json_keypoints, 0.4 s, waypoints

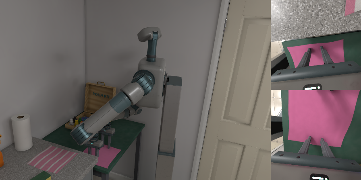R 357 -41 13, 0 0 -100, 98 -19 0, 42. L 395 152 13, 0 0 -100, 98 -19 0, 42. Base. Camera -77 1501 1073, 14 -93 -34, -98 -17 6
{"right": {"points": [357.3, -41.0, 133.4, 326.4, -35.3, 13.4, 387.6, -47.4, 13.3]}, "left": {"points": [394.7, 152.3, 133.4, 425.4, 146.5, 13.4, 364.3, 158.5, 13.4]}, "base": [0.0, 0.0, 0.000]}

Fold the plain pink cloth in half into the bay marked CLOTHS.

{"right": {"points": [357.8, -41.4, 130.7, 328.7, -35.3, 10.7, 387.0, -46.8, 10.7]}, "left": {"points": [394.5, 152.3, 130.6, 423.5, 146.8, 10.6, 365.3, 158.2, 10.6]}, "base": [-0.1, 0.1, 0.001]}
